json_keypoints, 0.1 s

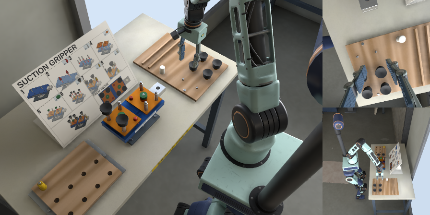R 374 -309 928, 0 1 -100, 99 -15 0, 56. Base. Camera 43 483 1794, 29 -50 -82, -86 -51 0
{"arm": {"points": [374.9, -310.0, 1047.9, 336.9, -303.7, 928.1, 412.1, -315.0, 927.7]}, "base": [0.0, 0.0, 0.000]}

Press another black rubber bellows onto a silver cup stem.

{"arm": {"points": [370.6, -347.5, 1021.2, 333.0, -342.0, 901.2, 408.2, -353.4, 901.3]}, "base": [-0.2, 0.1, 0.000]}
